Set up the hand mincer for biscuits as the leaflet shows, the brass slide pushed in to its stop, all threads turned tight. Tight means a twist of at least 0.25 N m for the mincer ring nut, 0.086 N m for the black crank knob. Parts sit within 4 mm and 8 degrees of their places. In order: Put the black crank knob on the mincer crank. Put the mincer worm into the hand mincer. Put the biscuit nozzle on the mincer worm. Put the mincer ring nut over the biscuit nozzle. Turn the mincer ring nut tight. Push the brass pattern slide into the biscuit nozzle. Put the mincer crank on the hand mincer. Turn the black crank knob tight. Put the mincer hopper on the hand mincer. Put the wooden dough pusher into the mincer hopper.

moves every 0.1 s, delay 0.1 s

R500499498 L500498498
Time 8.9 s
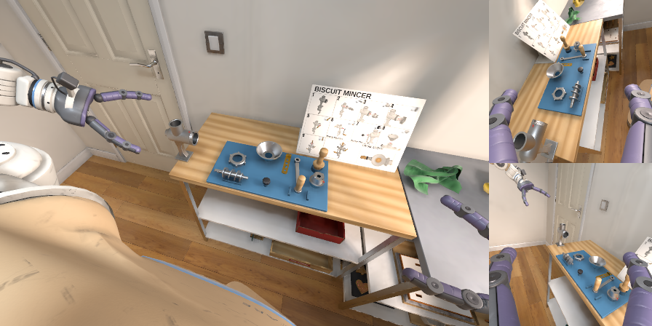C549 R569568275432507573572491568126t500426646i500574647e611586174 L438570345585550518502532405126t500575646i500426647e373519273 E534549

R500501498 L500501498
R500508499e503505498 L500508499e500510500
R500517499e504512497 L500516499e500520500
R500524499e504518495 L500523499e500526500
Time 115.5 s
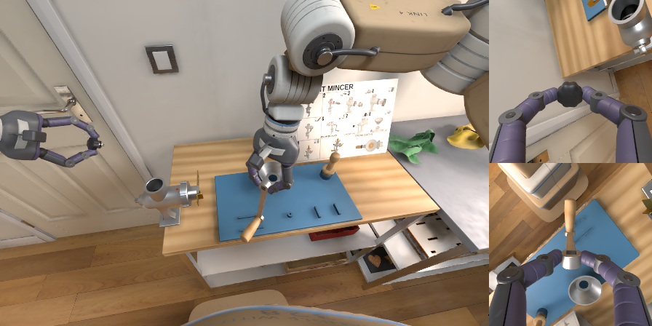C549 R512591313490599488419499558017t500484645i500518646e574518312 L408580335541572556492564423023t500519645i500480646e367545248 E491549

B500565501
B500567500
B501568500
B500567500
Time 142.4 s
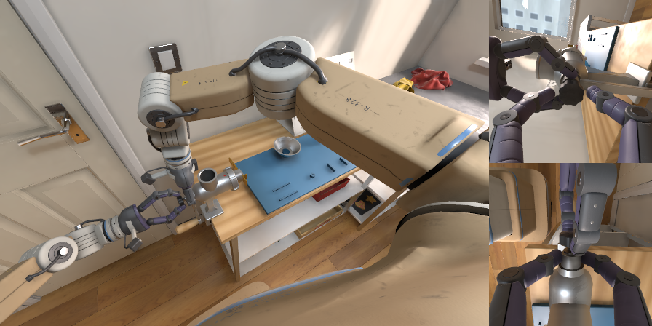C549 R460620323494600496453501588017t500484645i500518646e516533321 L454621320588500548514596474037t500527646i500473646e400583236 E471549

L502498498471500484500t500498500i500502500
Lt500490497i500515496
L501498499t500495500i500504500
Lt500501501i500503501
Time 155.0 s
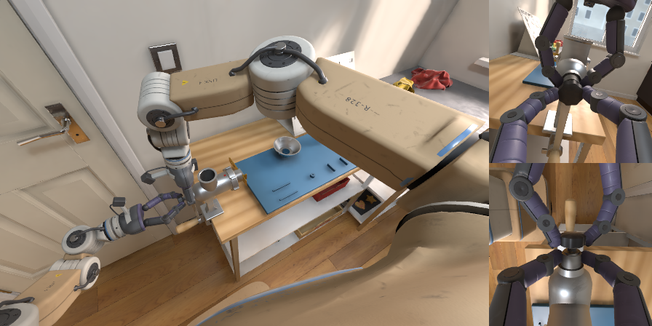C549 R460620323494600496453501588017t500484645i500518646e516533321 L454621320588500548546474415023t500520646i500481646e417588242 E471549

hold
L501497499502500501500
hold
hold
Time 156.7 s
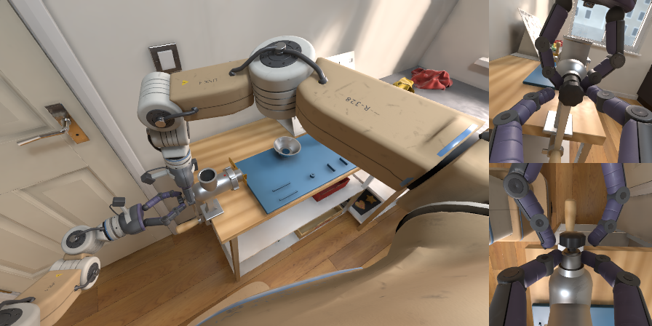C549 R460620323494600496453501588017t500484645i500518646e515533321 L454621320588500548546474415038t500528646i500473646e418589242 E471549

L501497497452500474500
L501497498451500474500
L502497498451500474500
L502498498451500474500
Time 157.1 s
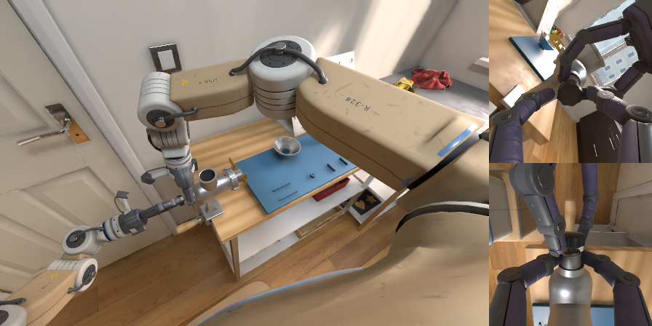C549 R460620323494600496453501588017t500484645i500518646e516533321 L454621320588500548519409464038t500528646i500473646e414587242 E471549

L502497498451500474500
L502497498451500474500
L501497498451500474500
L501497498452500474500
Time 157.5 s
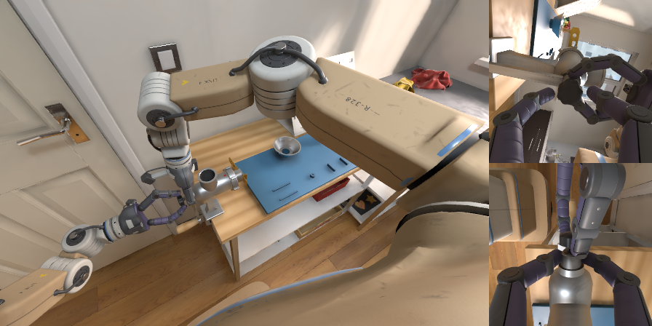C549 R460620323494600496453501588017t500484645i500518646e516533321 L454621320588500548482407533038t500528646i500473646e406584241 E471549

L501497499452500474500
L501497499451500474500
L501497499451500474500
L501498499452500474500
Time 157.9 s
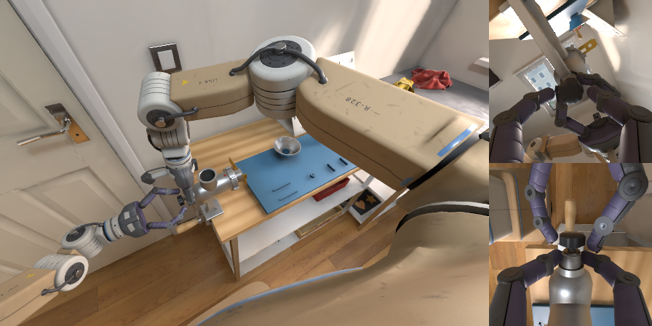C549 R460620323494600496453501588017t500484645i500518646e516533321 L454621320588500548456461581038t500528646i500473646e400581238 E471549

L502498499452500474500
L501498500451500474500
L501498500451500474500
L501499500451500474500
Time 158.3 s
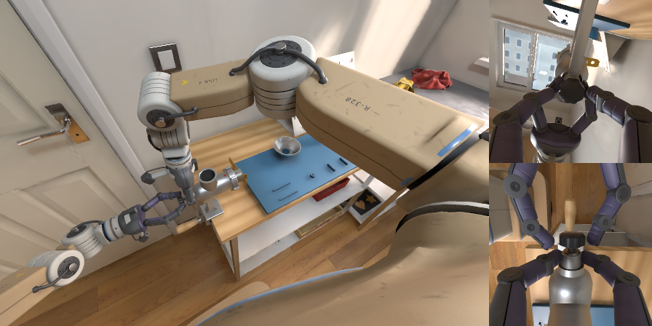C549 R460620323494600496453501588017t500484645i500518646e516533321 L454621320588500548455538581038t500528646i500473646e398581236 E471549

L501499499452500474500
L501498499452500474500
L501498499452500474500
L502499499454500475500t500494500i500506500
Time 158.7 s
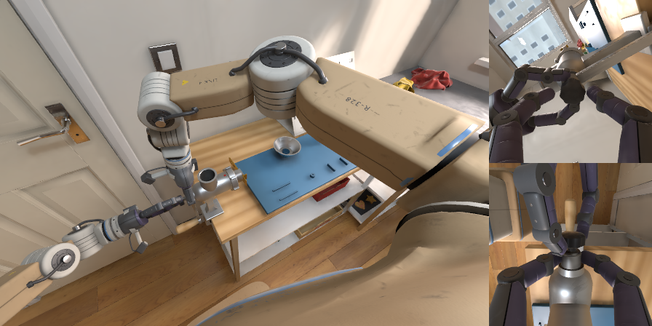C549 R460620323494600496453501588017t500484645i500518646e516533321 L454621320587500549482593533038t500528646i500473646e398582235 E471549

L502499499472500484500t500497499i500504499
L502498499488501494500t500489497i500516496
Lt500499500i500504500
Lt500501501i500502501
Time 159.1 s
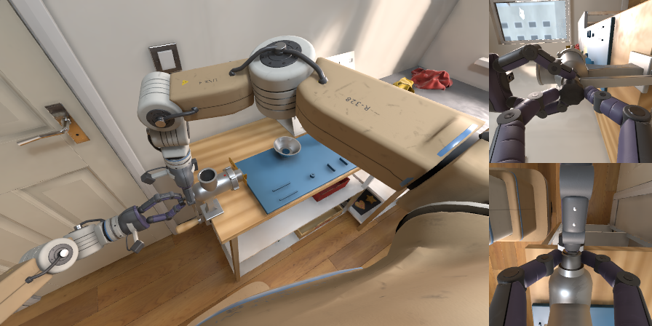C549 R460620323494600496453501588017t500484645i500518646e516533321 L454621320588500548500600499026t500523645i500481645e399583235 E471549

Lt500492498i500509497
Lt500481493i500523490
Lt500474488i500533482
Lt500475489i500532483
L501498499t500475489i500533483
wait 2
L501499499518500510500
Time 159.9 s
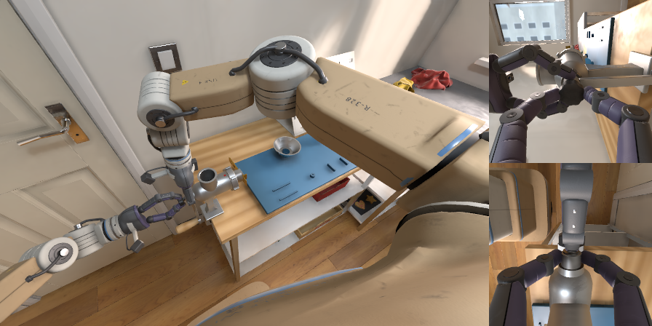C549 R460619323494600496453501588017t500484645i500518646e516533321 L454621320588500548500600499023t500522645i500482645e399583235 E471549

L501499499536500519500
L501499499545500524500
L501499499546500525500
L501499499545500525500
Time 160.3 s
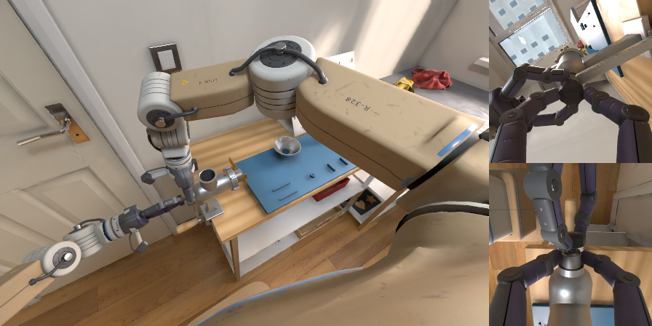C549 R460620323494600496453501588017t500484645i500518646e516533321 L454621320588500548476586545023t500521645i500482645e398582236 E471549

L501499499546500525500
L501499499545500524500
L501499499545499524500
L501499499546499525500
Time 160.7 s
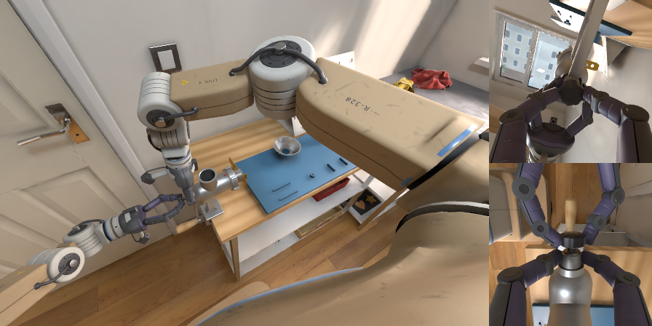C549 R460620323494600496453501588017t500484645i500518646e515533321 L454621320588500547455528585023t500521645i500482645e399582237 E471549

L501499500545500525500e510501507
L501498500545500525500
L501498500545500525500
L500498500545500524500
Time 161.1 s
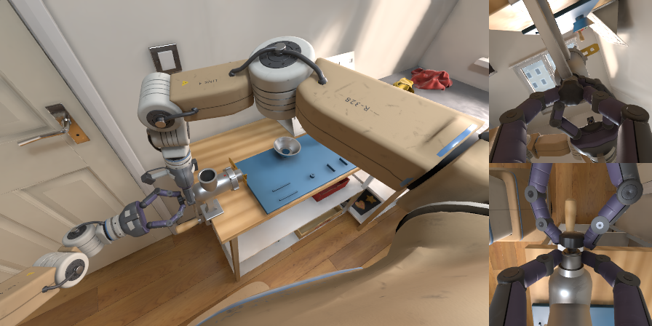C549 R460620323494600496453501588017t500484645i500518646e515533321 L454622320588500547458456579023t500521645i500481645e401582239 E471549

L500498500545500524500
L501498500545499524500e518509505
L501498500545499524500
L501497500535500519500
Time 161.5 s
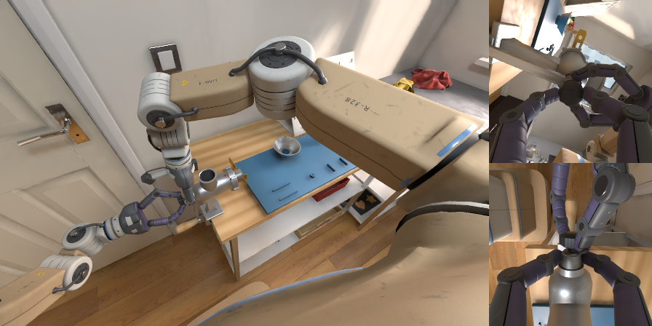C549 R460620323494600496453501588017t500484645i500518646e515533321 L454622320588501547483407533023t500521645i500481645e405583241 E471549

L501497500523500512500
L501497500518499509500
L501497500517499509500
L501497500516499509500
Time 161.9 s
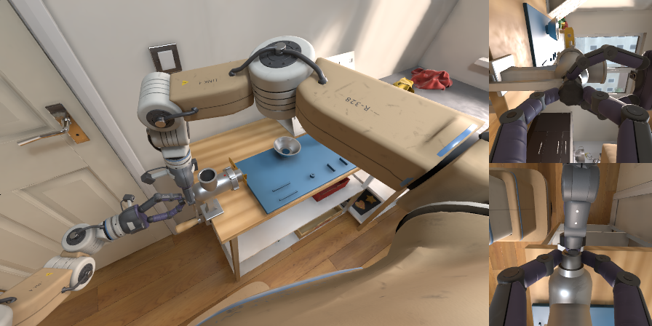C549 R460620323494600496453501588017t500484645i500518646e515533321 L454622320588501547501400499023t500521645i500481645e410586242 E471549

L501497500516500508500
L501497500516500508500
L501497500517499509500
L501497500517499509500
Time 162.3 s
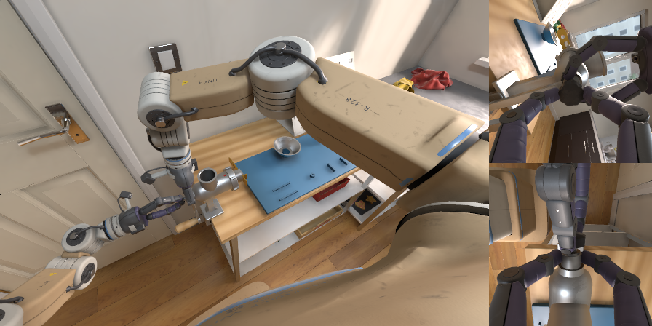C549 R460620323494600496453501588017t500484645i500518646e515533321 L454622320588501547514404476023t500521645i500481645e413587242 E471549

L501497500516500509500
L501497500516500508500
L501496500517499509500
L501496499517499509500
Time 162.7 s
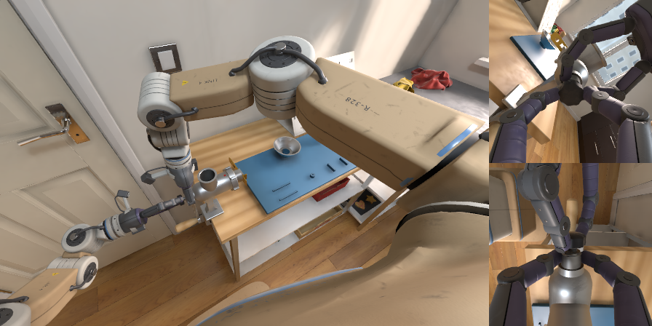C549 R460620323494600496453500588017t500484645i500518646e515533321 L454622320588501547526415454023t500521645i500482645e415587242 E471549

L501496499516500509500
L501497500516500508500
L501497500517500508500
L501496499517500509500
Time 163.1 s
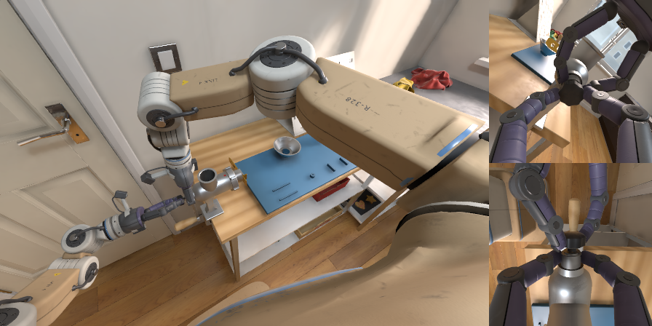C549 R460620323494600496453500588017t500483645i500517645e516533321 L454622320588501548536433435023t500521645i500482645e416588242 E471549

L501496499515500509500
L501497499510499506500
hold
L501497499501500500500
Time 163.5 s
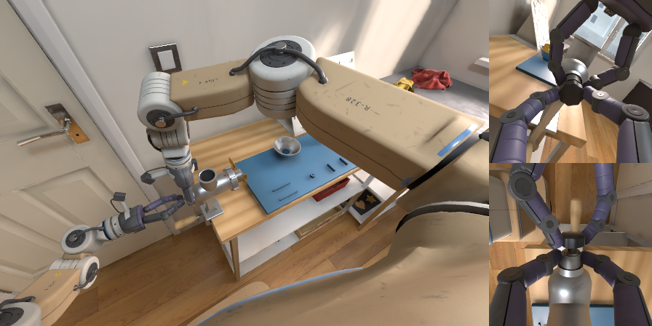C549 R460620323493600496453500588017t500483645i500517645e516533321 L454621320588501548542449425023t500521645i500482645e418588242 E471549

hold
hold
L501497499505500502500
L501497499511500505500
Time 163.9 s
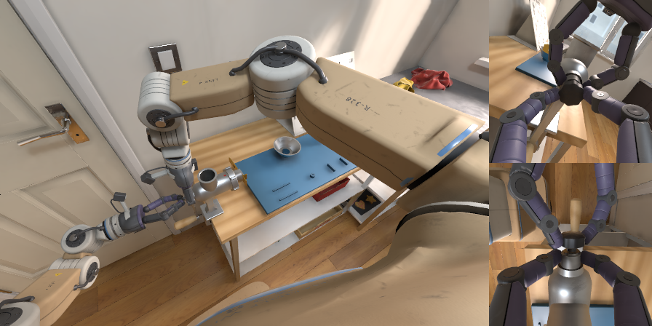C549 R460620323493600496453500588017t500483645i500517645e516533321 L454621320588501548542450424023t500521645i500482645e417588242 E471549

L501496499513500507500
Rt500524488i500467483 L501496499513500508500
L501497499514500507500
L501497499513500507500
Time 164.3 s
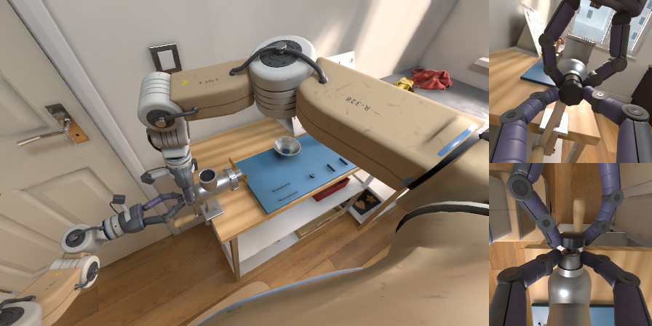C549 R460620323493600496453500588017t500483646i500517645e516533321 L454621320588501547546469417023t500521645i500482645e418588243 E471549

L501497499508499504500
hold
L501497499501500500500
hold
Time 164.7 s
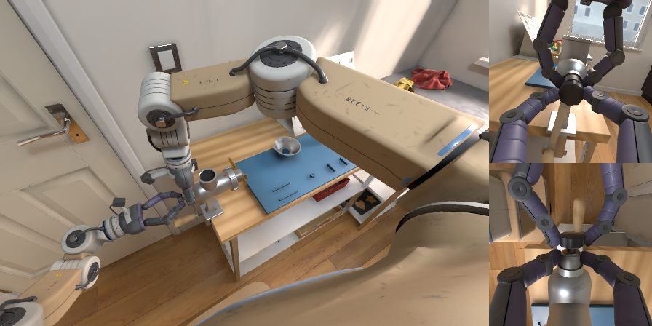C549 R460620323493600497453500588017t500483646i500517645e516533321 L454621320588501548547480414023t500521645i500482645e419589243 E471549

hold
hold
Lt500486495i500520492
Lt500499500i500502500
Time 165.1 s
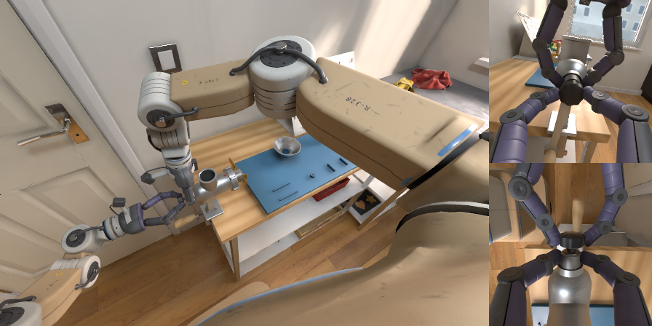C549 R460620323493600496453500588017t500483646i500517645e516533321 L454621320588501548547480414023t500521645i500482645e418589243 E471549

Lt500502500i500498500
Lt500502500i500497500
L502497498
hold
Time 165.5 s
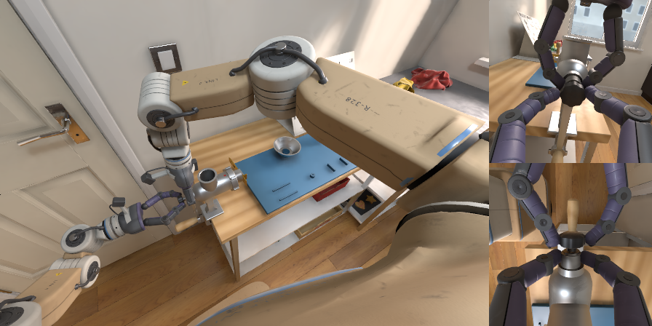C549 R460620323494600496453501588017t500483645i500517645e516533321 L453621321588501548547480414029t500525646i500480646e418588243 E471549

Lt500499499
hold
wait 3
R502498499498500499500 Lt500499500
R502498500497500498500
